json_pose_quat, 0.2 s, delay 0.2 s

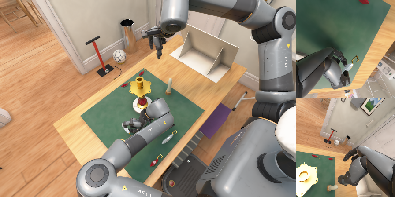R 573 -132 362, 0 0 -100, 86 -50 0, 33, tips 17 13 123, 27 80 125, 6 44 75, -13 40 67. L 515 158 94, 61 78 -17, 9 14 99, 5, tips 17 -29 108, 25 -58 109, 6 -44 68, -13 -41 60. Camera 240 243 762, 39 -37 -84, -72 -70 -3
{"right": {"position": [0.573, -0.132, 0.362], "rotation": [0.000, -0.867, -0.499, -0.001], "gripper": 0.033, "thumb": [0.017, 0.013, 0.123], "index": [0.027, 0.080, 0.125], "middle": [0.006, 0.044, 0.075], "ring": [-0.013, 0.040, 0.067]}, "left": {"position": [0.515, 0.158, 0.094], "rotation": [0.213, 0.244, 0.723, 0.610], "gripper": 0.005, "thumb": [0.017, -0.029, 0.108], "index": [0.025, -0.058, 0.109], "middle": [0.006, -0.044, 0.068], "ring": [-0.013, -0.041, 0.060]}}

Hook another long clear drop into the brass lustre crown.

{"right": {"position": [0.573, -0.133, 0.362], "thumb": [0.017, 0.012, 0.123], "index": [0.026, 0.080, 0.125], "middle": [0.006, 0.044, 0.074], "ring": [-0.013, 0.040, 0.066]}, "left": {"position": [0.522, 0.133, 0.102], "rotation": [0.150, 0.522, 0.573, 0.613], "gripper": 0.000, "thumb": [0.017, -0.033, 0.107], "index": [0.025, -0.054, 0.108], "middle": [0.006, -0.044, 0.067], "ring": [-0.013, -0.042, 0.059]}}
